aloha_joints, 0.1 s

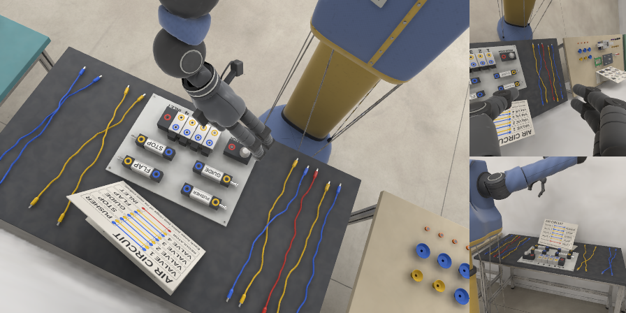R joints 120 43 -105 106 -66 41 77, 710 -114 616, -15 45 -88, 11 89 44, 100, tips 0 -66 177, 15 56 178, -15 56 178. Torso joints 922. Base. Camera 972 -28 1251, -32 -11 -94, -57 82 10
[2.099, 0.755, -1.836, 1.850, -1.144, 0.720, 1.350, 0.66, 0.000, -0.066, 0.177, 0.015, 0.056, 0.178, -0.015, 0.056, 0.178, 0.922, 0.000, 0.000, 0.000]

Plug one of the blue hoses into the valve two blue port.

[2.009, 0.894, -1.813, 1.846, -1.071, 0.770, 1.324, 0.53, 0.000, -0.057, 0.177, 0.015, 0.044, 0.175, -0.015, 0.044, 0.175, 0.923, 0.000, 0.000, 0.000]
